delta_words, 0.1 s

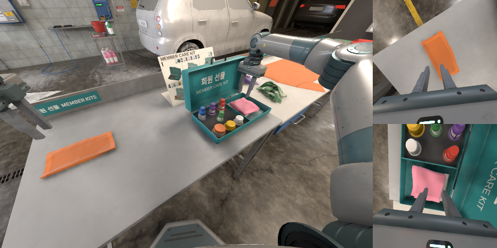R 340 392 653, 2 100 -2, -57 3 82, 46. L -479 308 276, 0 100 0, -22 0 98, 34. Base. Head -7 45. Camera 1350, 0 71 71, 100 0 0

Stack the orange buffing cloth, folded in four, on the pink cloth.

R right 9 up 36 near 27 tipaway 1 ccw 2 tipleft 1 L right 0 B500500500
